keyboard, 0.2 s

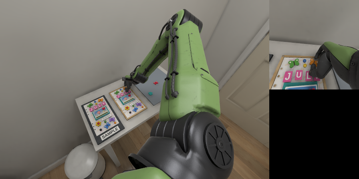R -64 582 531, -31 95 -11, -20 4 98, 11, tips 18 29 106, 17 65 108, 7 44 73, -10 41 64. Base. Head -51 48. Camera 585, 0 75 67, 100 0 0

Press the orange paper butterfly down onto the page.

> r4 s1 ring 0 0 2
